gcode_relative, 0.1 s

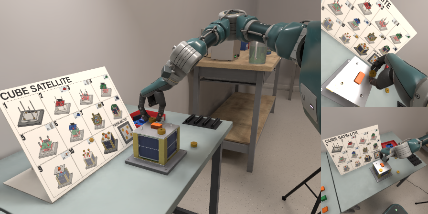R 510 -133 127, -1 -1 -100, 99 -14 -1, 23, tips 14 28 124, 24 66 126, 7 66 125, -10 42 56, -22 41 51. Base. Camera 269 620 420, 26 -91 -31, -96 -27 -1

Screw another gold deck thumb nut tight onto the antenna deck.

G91 G1 X0.0 Y-0.6 Z0.1 A0.2 B0.2 C9.0 S23.8
M100 (middle) 0.0 1.1 0.1
M100 (ring) 0.2 0.4 2.3
